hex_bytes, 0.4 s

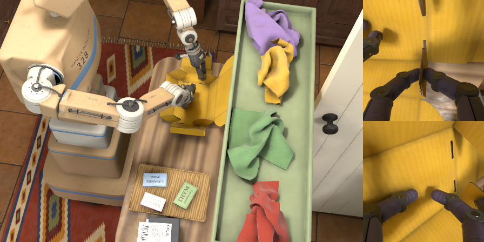R 57 1622 1003, 24 83 50, 36 -55 75, 17, tips 0 -16 144, 0 18 146. L 112 1584 1082, 33 93 -18, 14 14 98, 0, tips 0 6 145, 0 -7 146. Base. Camera 1646, 1 88 48, 100 -1 0

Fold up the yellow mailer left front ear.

800800800800800800A4B8008008008008008009178188727EF8537F2FFF800800800800800800800800800
